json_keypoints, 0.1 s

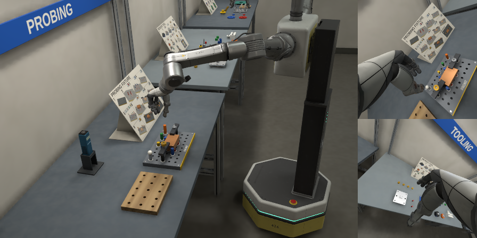R 507 -444 456, 0 0 -100, 100 0 0, 104, tips 9 -10 133, 25 112 135, 7 113 135, -11 113 131. L 441 797 264, 0 0 -100, -96 27 0, 33, tips 15 -26 134, 25 -75 136, 7 -75 135, -11 -44 71. Base. Camera -301 1985 1000, 42 -77 -48, -89 -46 -5
{"right": {"points": [507.4, -443.9, 576.1, 445.5, -443.9, 456.2, 569.2, -443.8, 456.1], "thumb": [8.8, -9.9, 133.1], "index": [24.9, 112.2, 134.9], "middle": [6.5, 112.7, 135.3], "ring": [-11.4, 113.1, 131.3]}, "left": {"points": [441.3, 796.6, 384.5, 416.1, 803.9, 264.5, 466.8, 789.6, 264.5], "thumb": [14.6, -26.1, 134.0], "index": [25.2, -74.8, 135.8], "middle": [6.9, -75.1, 135.4], "ring": [-10.7, -43.7, 71.0]}, "base": [0.0, 0.0, 0.000]}

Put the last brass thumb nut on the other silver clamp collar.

{"right": {"points": [506.9, -446.0, 575.6, 444.9, -445.8, 455.6, 568.6, -445.7, 455.5]}, "left": {"points": [441.0, 795.1, 386.0, 415.9, 802.5, 266.0, 466.5, 788.2, 266.0], "thumb": [14.3, -26.5, 133.9], "index": [25.1, -74.7, 135.8], "middle": [6.9, -75.3, 135.4], "ring": [-10.8, -43.7, 71.1]}, "base": [12.7, 13.6, 0.034]}
